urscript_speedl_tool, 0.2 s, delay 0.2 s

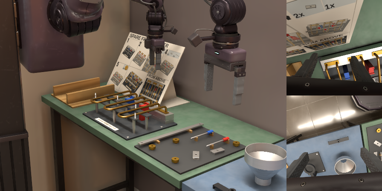R 202 364 1068, 0 100 0, -45 0 89, 110. L 53 510 1873, 0 100 0, 29 0 -96, 70. Base. Camera 702, 0 33 94, 100 0 0

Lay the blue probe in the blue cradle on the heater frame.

speedl(in_tool([0.001, 0.010, -0.005, 0.00, 0.00, 0.00]), a=5) # right
rq_move(0) # right
speedl(in_tool([-0.002, -0.008, 0.002, 0.00, 0.00, 0.00]), a=5) # left
rq_move(94) # left
set_base([-0.019, 0.080, 0.41])
